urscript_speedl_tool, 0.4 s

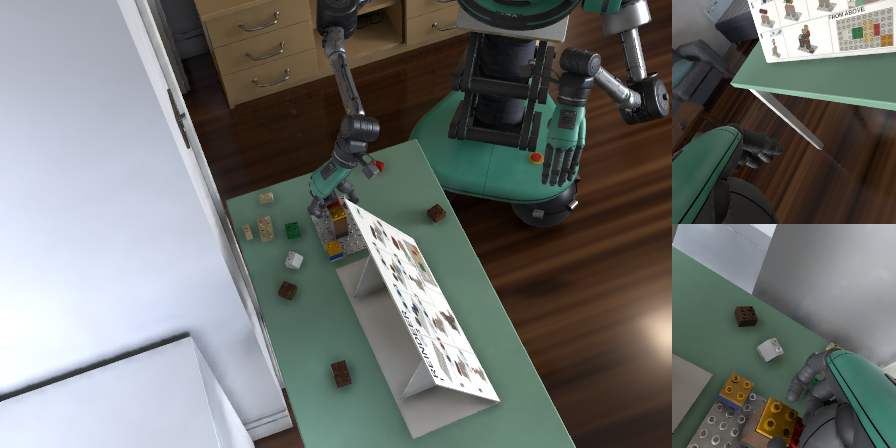R -120 1457 952, 14 98 -14, -93 8 -34, 21, tips 17 21 107, 17 71 108, 6 44 63, -10 42 56, -22 41 51. L 356 1396 1026, 0 100 0, 27 0 96, 96, tips 15 12 123, 21 -106 124, 4 -106 125, -13 -107 122, -28 -104 102. Base. Camera 1546, -7 84 53, 100 8 0

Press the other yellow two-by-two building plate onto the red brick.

speedl(in_tool([0.001, -0.001, -0.006, 0.00, 0.00, 0.00]), a=5) # right
rq_move(197) # right
set_thumb([-0.003, -0.002, 0.000]) # right
set_index([0.000, 0.000, 0.000]) # right
set_middle([0.000, 0.000, 0.023]) # right
set_ring([0.000, -0.003, 0.015]) # right
set_little([0.000, -0.003, 0.015]) # right
speedl(in_tool([0.000, 0.000, 0.000, 0.00, 0.00, 0.00]), a=5) # left
rq_move(0) # left
set_thumb([0.000, 0.000, 0.000]) # left
set_index([0.000, 0.000, 0.000]) # left
set_middle([0.000, 0.000, 0.000]) # left
set_ring([0.000, 0.000, 0.000]) # left
set_little([0.000, 0.000, 0.000]) # left
set_base([0.000, 0.000, 0.000])
